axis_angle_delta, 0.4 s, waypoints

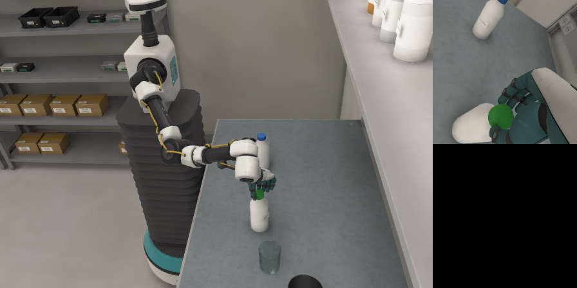R 472 -472 176, 0 0 -100, 32 95 0, 34, tips 15 21 124, 21 69 126, 4 71 125, -12 71 122, -27 73 109. Camera 576 -1465 1145, -19 78 -60, 98 17 -8

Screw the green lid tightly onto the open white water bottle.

position: -0.1 0.0 -0.6; rotation: 0.05 0.01 -1.00 0.5; gripper: 1.5; thumb: 0.3 3.1 -1.0; index: -0.1 -1.7 -0.5; middle: 0.0 -0.8 -0.3; ring: 0.0 -0.7 0.0; little: 0.0 -0.7 0.0
